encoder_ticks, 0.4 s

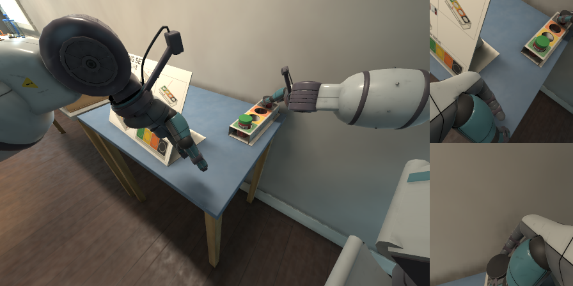R joints 117 107 -92 129 22 -67 155, 590 -672 77, 79 -5 -61, -6 -100 0, 28, tips 21 24 153, 22 89 155, 9 55 78. L joints 126 21 -76 122 -83 80 -86, 448 -181 140, -66 -21 -72, -74 32 59, 4, tips 21 -41 153, 24 -76 155, 9 -55 93. Torso joints 275. Base. Head -40 42. Camera 243 -54 411, 57 -48 -67, -64 -77 0
3377,3267,999,3519,2301,1287,3807,28,21,24,153,22,89,155,9,55,78,3479,2289,1180,3431,1109,2960,1070,4,21,-41,153,24,-76,155,9,-55,93,275,0,0,2048,1592,2527

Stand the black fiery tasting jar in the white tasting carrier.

3377,3267,1000,3519,2303,1286,3805,34,21,19,153,21,94,155,9,55,78,3480,2289,1180,3431,1109,2961,1070,5,21,-41,154,24,-76,155,9,-55,92,275,0,0,2048,1592,2527
